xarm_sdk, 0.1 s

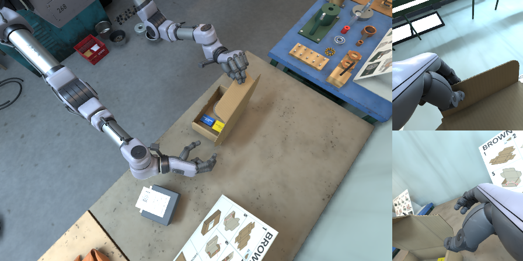R 775 -158 174, 16 93 -33, 99 -14 9, 61, tips 15 9 124, 24 85 126, 5 85 125, -11 40 66, -27 38 60. L 742 107 255, 86 -43 -28, -27 9 -96, 0, tips 15 -40 122, 21 -53 125, 5 -49 123, -12 -42 57, -27 -38 53. Base. Camera 866 -289 802, -24 26 -93, 81 58 -5
right.set_servo_cartesian([774.6, -158.4, 174.3, 164.8, -70.1, 96.0])
right.set_gripper_position(538)
right.move_thumb(14.7, 9.1, 124.2)
right.move_index(23.9, 84.8, 125.6)
right.move_middle(5.0, 84.9, 125.1)
right.move_ring(-11.3, 40.0, 66.3)
right.move_little(-27.1, 38.0, 59.7)
left.set_servo_cartesian([741.9, 106.8, 254.8, -106.4, -2.6, -116.1])
left.set_gripper_position(0)
left.move_thumb(15.1, -39.6, 122.3)
left.move_index(21.0, -53.1, 124.7)
left.move_middle(5.0, -49.4, 123.3)
left.move_ring(-11.6, -41.7, 56.9)
left.move_little(-27.3, -38.4, 53.0)
base.move(0.0, 0.0, 0.0)

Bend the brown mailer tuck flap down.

right.set_servo_cartesian([773.9, -158.9, 174.0, 164.8, -70.1, 96.0])
right.set_gripper_position(536)
right.move_thumb(14.8, 9.0, 124.2)
right.move_index(24.3, 85.5, 125.7)
right.move_middle(5.0, 85.1, 124.8)
right.move_ring(-11.3, 40.4, 66.1)
right.move_little(-27.0, 38.2, 59.8)
left.set_servo_cartesian([738.1, 106.4, 241.9, -103.7, -1.5, -116.4])
left.move_thumb(19.5, -70.2, 105.5)
left.move_index(19.2, -33.3, 115.1)
left.move_middle(5.0, -33.0, 113.3)
left.move_ring(-11.6, -42.7, 56.0)
left.move_little(-27.2, -38.9, 52.0)
base.move(0.1, 0.2, 0.0)
